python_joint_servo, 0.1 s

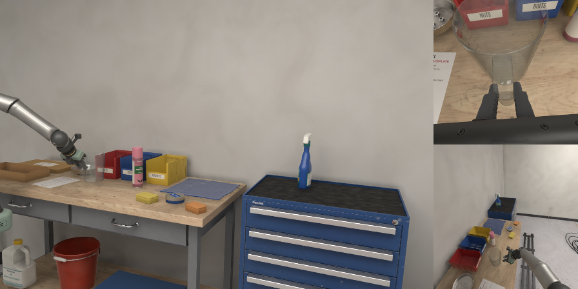R joints 43 1 -19 126 57 47 78, 362 -307 1022, 68 3 -73, 3 -100 0, 21. Torso joints 441. Base. Camera -1115 -1643 1446, 92 37 -15, 38 -92 3
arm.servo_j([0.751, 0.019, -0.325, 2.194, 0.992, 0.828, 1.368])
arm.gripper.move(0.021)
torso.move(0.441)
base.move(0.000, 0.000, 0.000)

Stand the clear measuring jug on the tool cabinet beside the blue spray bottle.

arm.servo_j([0.777, 0.021, -0.354, 2.103, 0.930, 0.917, 1.425])
arm.gripper.move(0.000)
